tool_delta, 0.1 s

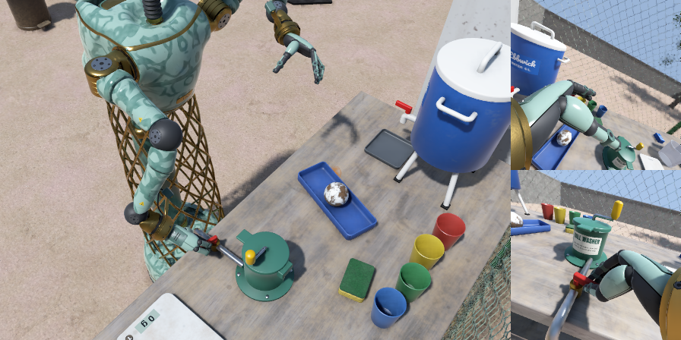R -124 1035 623, 48 82 30, 68 -13 -72, 3, tips 14 28 104, 17 45 105, 4 43 104. L 100 693 884, -28 32 -91, -96 -1 29, 81, tips 13 10 103, 18 -89 104, 3 -89 105. Camera 1083, 0 76 64, 100 0 0

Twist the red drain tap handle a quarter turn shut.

R501507501511501488497t501533482i498478487m500493497 L500500500
